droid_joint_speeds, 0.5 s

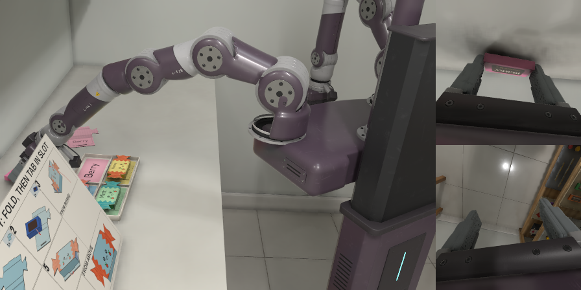R joints 4 40 6 130 -2 2 3, 354 -207 83, 1 0 -100, 7 100 0, 94. L joints 45 71 29 33 1 7 -1, 531 658 25, 45 45 -77, -70 71 0, 73. Torso joints 708. Base. Camera -671 820 712, 74 -48 -46, -51 -85 7

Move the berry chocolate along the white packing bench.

[0.00, 0.00, 0.00, 0.00, 0.00, 0.00, 0.00, 0.00, -0.09, -0.63, 0.38, 0.44, -0.09, -0.20, 0.10, 0.24, 0.000, 0.000, 0.000, 0.000]
